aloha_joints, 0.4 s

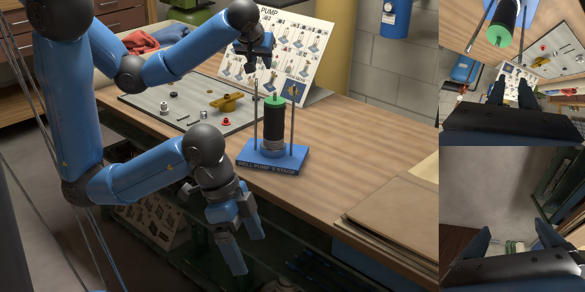R joints 54 -7 133 2 -105 -5, 293 -495 133, 24 -27 -93, 75 66 0, 94. L joints -37 39 87 -44 -110 58, 617 -9 284, 50 44 -74, -67 74 -1, 30. Torso joints 686. Base. Camera -106 -1170 794, 40 78 -49, 89 -46 -2
[-0.651, 0.680, 1.527, -0.771, -1.915, 1.013, 0.31, 0.942, -0.126, 2.321, 0.037, -1.825, -0.081, 1.00, 0.686, 0.000, 0.000, 0.000]

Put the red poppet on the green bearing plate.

[-0.505, 0.549, 1.606, -0.705, -1.844, 0.985, 0.31, 0.942, -0.126, 2.322, 0.036, -1.825, -0.081, 1.00, 0.686, 0.000, 0.000, 0.000]
